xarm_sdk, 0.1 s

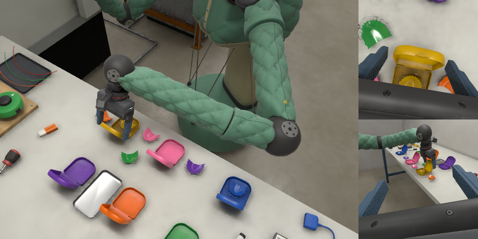R 636 -7 244, -3 100 -7, 95 5 29, 110. L 713 482 59, 29 18 -94, 53 -85 0, 98. Camera 754 1113 867, -24 -57 -79, -92 39 1
right.set_servo_cartesian([635.8, -6.9, 244.4, 103.8, -72.4, 168.4])
right.set_gripper_position(850)
left.set_servo_cartesian([712.8, 482.5, 58.8, 180.0, -20.2, 32.3])
left.set_gripper_position(755)

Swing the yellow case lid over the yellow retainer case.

right.set_servo_cartesian([635.7, -7.3, 244.5, 103.5, -72.4, 168.7])
left.set_servo_cartesian([715.5, 484.8, 48.8, 180.0, -20.2, 32.3])
